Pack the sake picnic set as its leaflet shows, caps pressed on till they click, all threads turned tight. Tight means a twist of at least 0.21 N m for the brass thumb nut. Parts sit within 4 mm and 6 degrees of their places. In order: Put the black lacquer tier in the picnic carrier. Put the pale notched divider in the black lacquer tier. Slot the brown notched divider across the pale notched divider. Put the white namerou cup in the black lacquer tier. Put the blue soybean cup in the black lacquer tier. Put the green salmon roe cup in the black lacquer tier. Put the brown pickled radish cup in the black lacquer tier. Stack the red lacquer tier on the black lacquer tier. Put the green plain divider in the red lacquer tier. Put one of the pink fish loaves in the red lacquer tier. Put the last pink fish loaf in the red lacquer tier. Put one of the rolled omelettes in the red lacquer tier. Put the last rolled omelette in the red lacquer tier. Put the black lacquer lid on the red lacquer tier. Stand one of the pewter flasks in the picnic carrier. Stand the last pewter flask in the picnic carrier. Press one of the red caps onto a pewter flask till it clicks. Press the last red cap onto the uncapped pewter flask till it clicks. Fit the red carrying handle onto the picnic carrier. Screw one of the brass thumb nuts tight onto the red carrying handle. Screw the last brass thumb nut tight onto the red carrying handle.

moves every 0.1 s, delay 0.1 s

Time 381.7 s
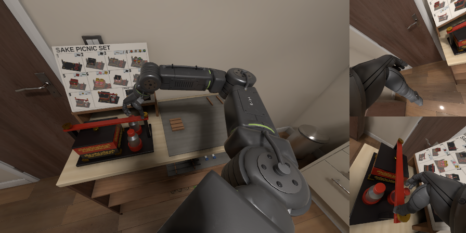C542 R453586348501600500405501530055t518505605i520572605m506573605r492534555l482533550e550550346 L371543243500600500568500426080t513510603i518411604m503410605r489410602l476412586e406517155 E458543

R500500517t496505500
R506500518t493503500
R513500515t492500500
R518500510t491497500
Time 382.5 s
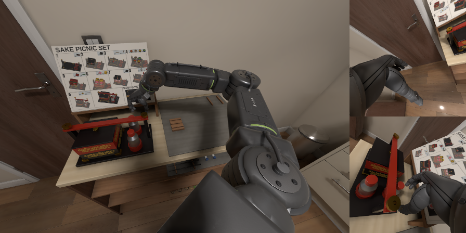C542 R458586353500600500405500530052t508508604i520572605m506573605r492534555l482533550e554551344 L371543243500600500568500426080t513510603i518411604m503410605r489410602l476412586e406518154 E458543

R502500482t504498501
R495500483t504500501
R489499486t504502501
R485499490t504504500
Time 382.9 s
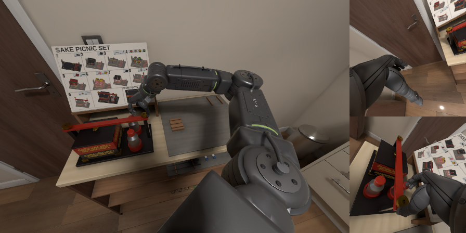C542 R459586348500600501405500530058t510502604i520572605m506573605r492534555l482533550e556552344 L371543243500600500568500426080t513510603i518411604m503410605r489410602l476412586e406517155 E458543

R483499497e483494504
R482499504t503508501e483495504
R485499510t501509501
R491499516t498510500
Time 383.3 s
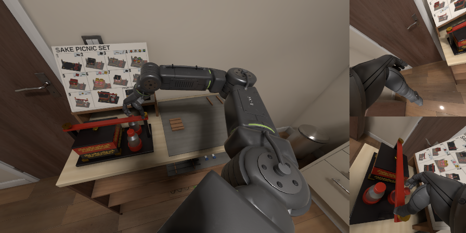C542 R453586348501600500405500530057t518503605i520572605m506573605r492534555l482533550e550550346 L371543243500600500568500426080t513510603i518411604m503410605r489410602l476412586e406517155 E458543

R499500519t496508500
R506500519t493505500
R513500515t492501500
R517500509t492498500
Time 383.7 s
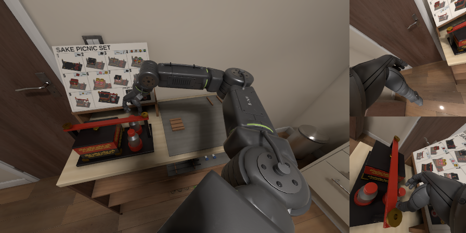C542 R453586353501600500405501530047t516513605i520572605m506573605r492534555l482533550e550550345 L371543243500600500568500426080t513510603i518411604m503410605r489410602l476412586e407517155 E458543

R519500502t494495500
R518499495t499494500
R515500489t501493500
R510500484t503495500
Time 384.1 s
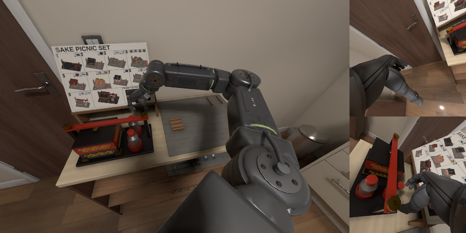C542 R458586353500600500405500530050t509510605i520572605m506573605r492534555l482533550e554551344 L371543243500600500568500426080t513510603i518411604m503410605r489410602l476412586e406518154 E458543

R505500484t505495500
hold
Rt506499500
Rt504501500
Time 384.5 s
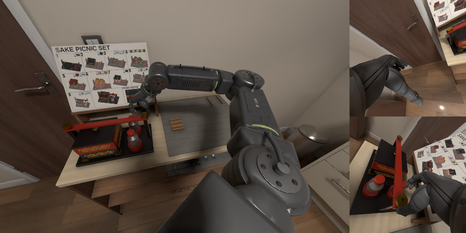C542 R460586349500600501405500530056t513504604i520572605m506573605r492534555l482533550e557551343 L371543243500600500568500426080t513510603i518411604m503410605r489410602l476412586e406517155 E458543

hold
Rt501502500
Rt501503500
Rt500503500
Rt500503500
Rt499504500
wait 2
R496499494t499504500
R492499490
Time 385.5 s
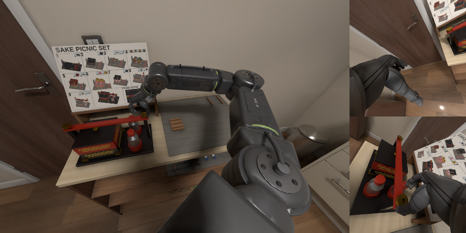C542 R460586349500600500405500530055t514505604i520572605m506573605r492534555l482533550e557551343 L371543243500600500568500426080t513510603i518411604m503410605r489410602l476412586e406517155 E458543

R487499490t500505500
R483499493t502506501
R482499500t502508501
R482500507t501510501
